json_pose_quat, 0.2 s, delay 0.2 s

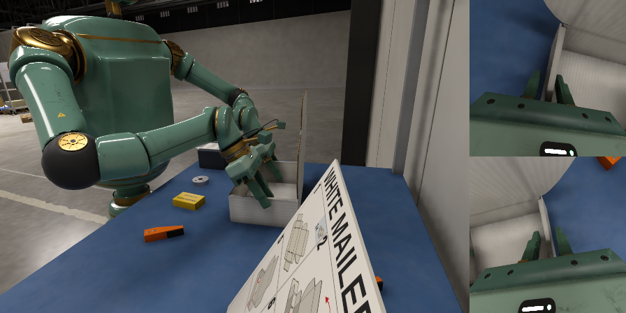R 533 -127 73, 50 3 -86, 7 -100 0, 30. L 512 120 34, 50 4 -87, 7 -100 -1, 30. Base. Camera 677 -672 377, -35 88 -33, 93 35 -6
{"right": {"position": [0.533, -0.127, 0.073], "rotation": [0.007, -0.965, -0.033, -0.260], "gripper": 0.030}, "left": {"position": [0.512, 0.120, 0.034], "rotation": [0.012, -0.965, -0.033, -0.258], "gripper": 0.030}, "base": [0.000, 0.000, 0.000]}

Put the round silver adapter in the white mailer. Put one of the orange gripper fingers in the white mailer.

{"right": {"position": [0.532, -0.126, 0.123], "rotation": [0.007, -0.971, -0.033, -0.235]}, "left": {"position": [0.512, 0.120, 0.111], "rotation": [0.008, -0.971, -0.034, -0.235]}}
